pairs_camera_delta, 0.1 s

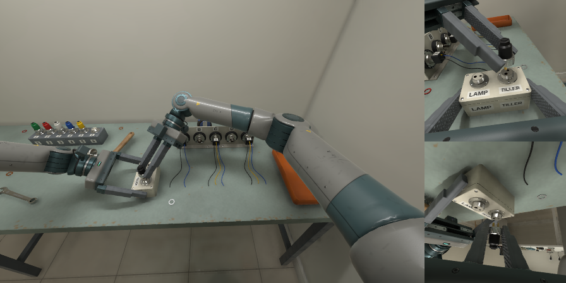R -220 97 537, -48 87 -12, 80 38 -47, 27. L -236 132 596, 88 30 37, 9 66 -74, 120. Base. Head -5 41. Camera 1322, 0 -75 -66

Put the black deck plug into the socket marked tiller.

R: position x=+0 y=+6 z=+5 grip=-27 | L: position x=+0 y=+0 z=+0 rotation rx=-0.1 ry=+0.1 rz=+0.0 grip=-10 | base forward=+0 left=+0 turn_left=+0.0
